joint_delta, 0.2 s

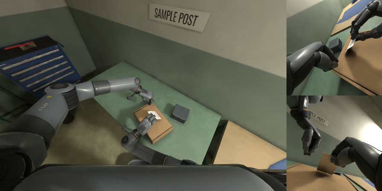R joints 5 -1 -63 59 -85 -114 130, 417 -58 162, 69 -57 -44, 16 -47 87, 0, tips 17 41 123, 24 54 124, 6 54 125, -13 49 121. L joints 64 34 -80 77 120 -43 -67, 536 -44 151, -3 -17 -99, 14 98 -17, 0, tips 16 -41 123, 24 -52 124, 6 -51 125, -13 -51 121. Torso joints 826. Base. Head 0 52. Camera 125 0 774, 61 0 -79, 0 -100 0

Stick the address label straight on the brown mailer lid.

R499516495549491496462501t501506498i500496498m500496498r500500500 L504504498505502501503500t501497499i500503499m500501499r500500500 T481 B500500500
